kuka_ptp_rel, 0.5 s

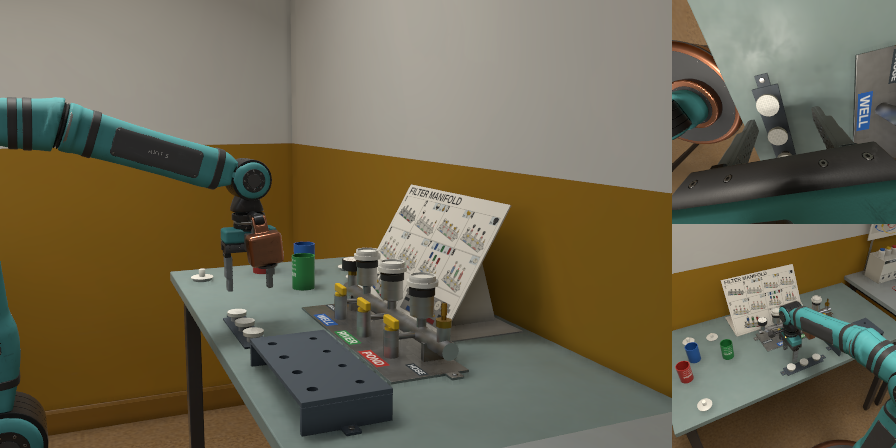R joints -11 -9 117 0 72 94, 537 92 81, 0 0 -100, 99 12 0, 76. Camera 380 -1315 439, 24 96 -16, 97 -24 0

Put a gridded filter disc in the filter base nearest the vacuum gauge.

PTP_REL {A1 -0.53, A2 -0.98, A3 2.84, A4 0.01, A5 -1.84, A6 0.53}
